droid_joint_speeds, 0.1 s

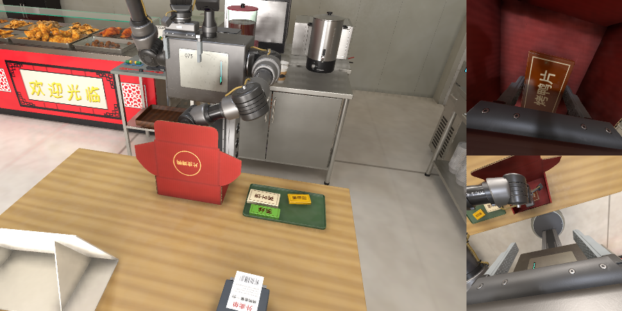R joints 157 6 -101 108 -57 62 -155, 317 -12 489, 0 0 -100, 0 -100 0, 110. L joints 91 6 -116 107 -64 -6 102, 425 60 22, 0 0 -100, -100 -5 0, 74. Torso joints 733. Base. Camera 1421 447 836, -82 -19 -54, -25 97 4

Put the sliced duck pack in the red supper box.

[0.00, 0.00, 0.00, 0.00, 0.00, 0.00, 0.00, 0.00, -0.01, 0.00, 0.00, -0.01, 0.00, 0.00, 0.00, 0.22, 0.000, 0.000, 0.000, 0.00]
